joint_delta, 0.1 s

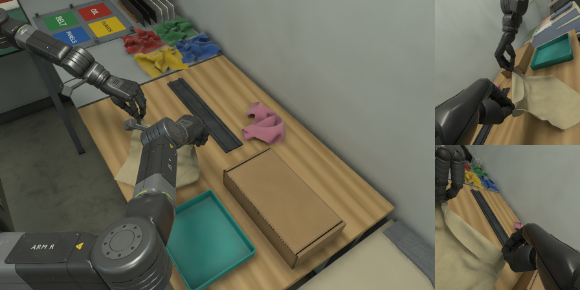R joints 113 41 -112 105 68 -37 46, 551 -83 129, 16 11 -98, 81 55 20, 0, tips 15 50 120, 21 56 125, 4 54 124, -13 51 122, -28 53 110. L joints 103 57 -102 120 74 -29 21, 470 93 129, 21 -27 -94, -58 74 -34, 0, tips 13 -48 123, 22 -51 126, 5 -52 127, -13 -47 122, -27 -49 109. Torso joints 259. Base. Camera 278 -651 841, 36 55 -76, 84 -55 0

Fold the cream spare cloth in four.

R466476506455470525509500t504518489i500486494m501493497r500500500 L478494494456518539455500t506474485i497521490m500512494r500500500l500500500 B500500500
